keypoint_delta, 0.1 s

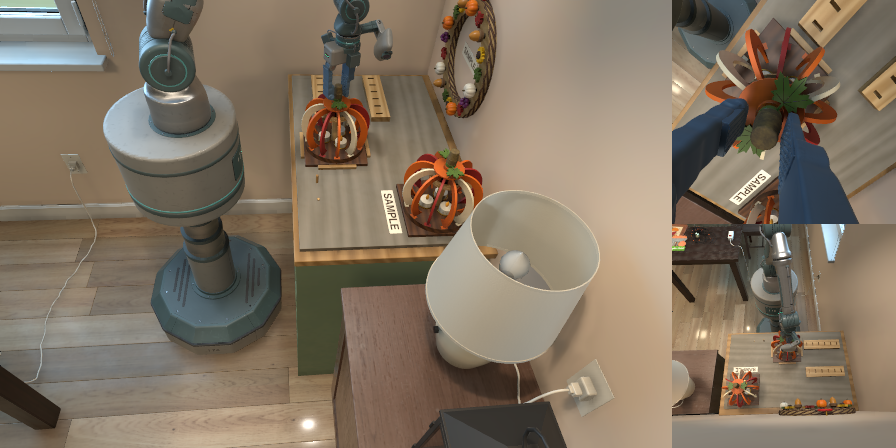R 63 724 1081, -1 100 0, 86 0 52, 37. Base. Camera 1755, 5 77 63, 100 -6 0

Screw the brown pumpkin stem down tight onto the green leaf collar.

R494499505519501482483501519
